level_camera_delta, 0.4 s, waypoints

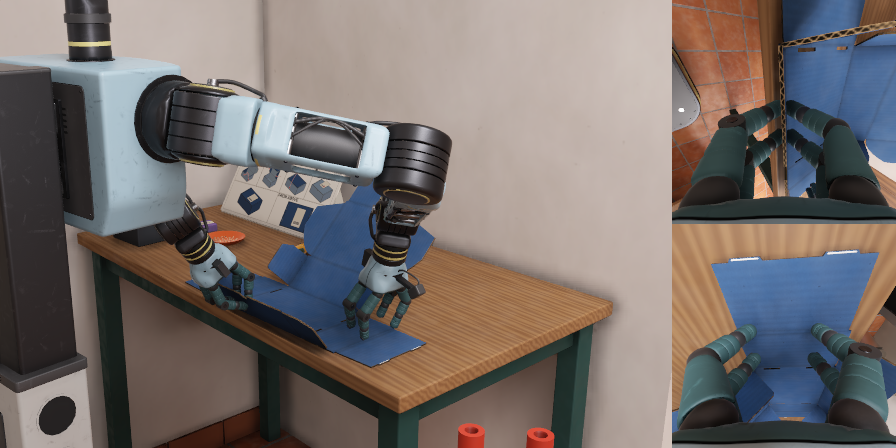R 68 573 1353, -17 97 20, -76 0 -65, 56, tips 19 -36 131, 19 36 132, -19 36 131, -19 -36 131. L -185 569 1449, 43 82 37, 63 -57 53, 0, tips 19 7 130, 19 -6 130, -19 -4 130, -19 8 130. Base. Camera 611, 0 28 96, 100 0 0

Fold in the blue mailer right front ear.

R442512423499500500499t500500501i500500500m500501500r500499500 L500500500500500500500t500476485i500533475m500533475r500468477 B500500500
